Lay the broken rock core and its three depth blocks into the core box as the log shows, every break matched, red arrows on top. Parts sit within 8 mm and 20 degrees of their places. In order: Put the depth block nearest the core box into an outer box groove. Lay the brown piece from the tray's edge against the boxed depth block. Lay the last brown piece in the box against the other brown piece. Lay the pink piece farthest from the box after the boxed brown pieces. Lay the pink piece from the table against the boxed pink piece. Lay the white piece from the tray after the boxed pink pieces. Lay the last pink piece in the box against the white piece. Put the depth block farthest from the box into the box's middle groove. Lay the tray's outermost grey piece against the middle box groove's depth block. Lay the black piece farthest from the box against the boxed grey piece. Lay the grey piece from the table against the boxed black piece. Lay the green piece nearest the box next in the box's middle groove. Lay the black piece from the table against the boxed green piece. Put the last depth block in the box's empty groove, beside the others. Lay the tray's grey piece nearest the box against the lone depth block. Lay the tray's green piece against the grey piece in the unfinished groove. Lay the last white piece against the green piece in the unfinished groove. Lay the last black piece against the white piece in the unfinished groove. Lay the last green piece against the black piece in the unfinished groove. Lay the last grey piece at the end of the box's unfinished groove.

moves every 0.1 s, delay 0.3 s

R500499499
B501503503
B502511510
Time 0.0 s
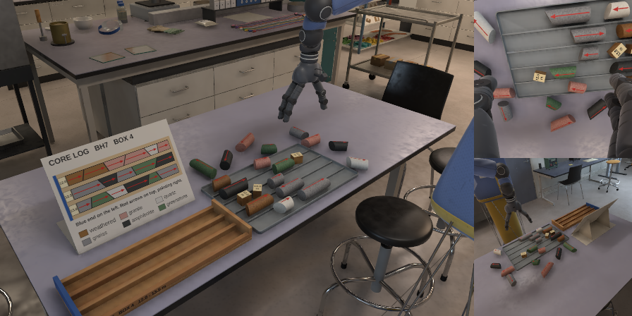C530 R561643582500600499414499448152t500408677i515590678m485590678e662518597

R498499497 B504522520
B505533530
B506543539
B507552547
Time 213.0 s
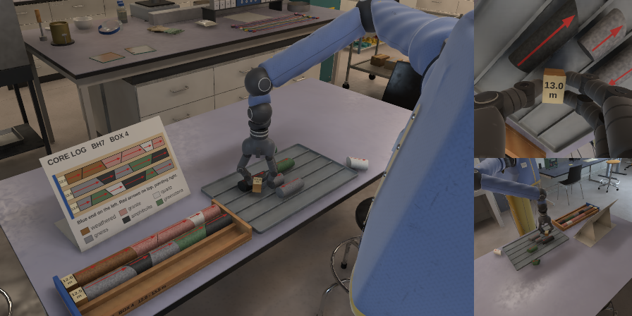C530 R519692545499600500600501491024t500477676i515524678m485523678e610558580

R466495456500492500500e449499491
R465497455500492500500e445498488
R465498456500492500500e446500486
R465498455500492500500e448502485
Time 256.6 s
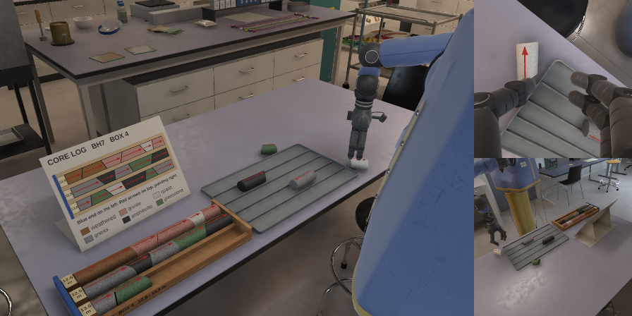C530 R616685585500600500469499405048t500464677i515534678m485534678e711570544

R502507501
hold
R500498498
hold
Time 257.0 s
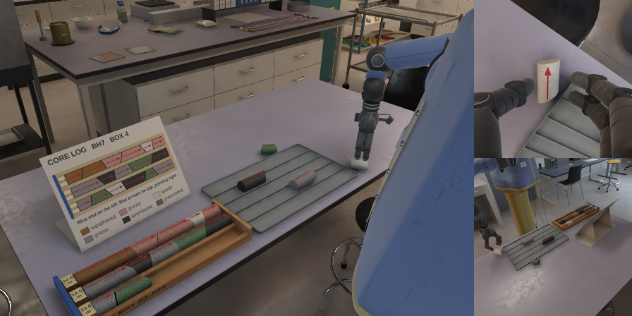C530 R624691592501600500465500407048t500464677i515534678m485534678e712566543

hold
hold
hold
R499498499
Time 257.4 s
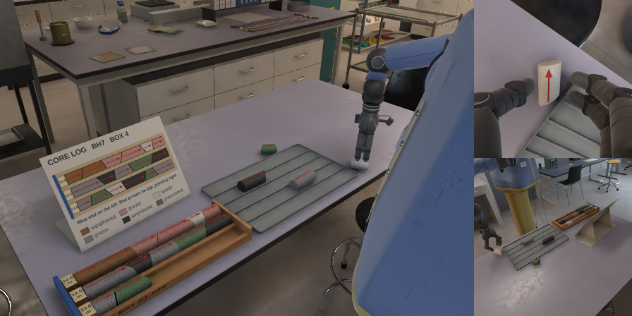C530 R624691592501600500464501407048t500464677i515534678m485534678e712566543

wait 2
R501506502t500502500i500499500m500499500
R502515505500499501500t500503499i500498500m500498500
R502521504t500501500i500500501m500499500
R501522502500498501500i500499500
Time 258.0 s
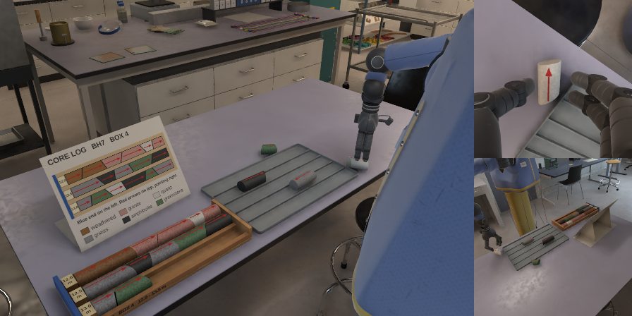C530 R623691592501600500465501407048t500464677i515534678m485534678e712566544

R500517500
R500512499
R500505498e497503502
R501501498
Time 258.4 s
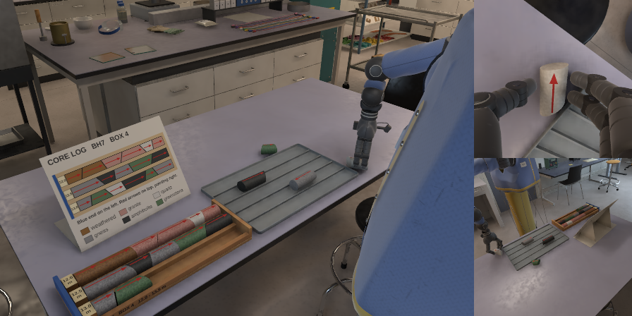C530 R624701594500600500466499406046t500465677i515533678m485533678e709565546

hold
hold
Rt500505500i500496500m500496500
Ri500495500m500495500
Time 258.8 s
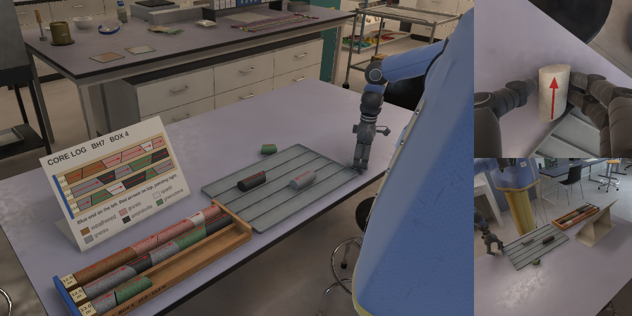C530 R624703594499600500467500406045t500465677i515533678m485533678e708566547

Rt500506500m500495500
Rt500501500i500499500m500499500
Rt500512496i500492497m500491497
Rt500523492i500483495m500483495
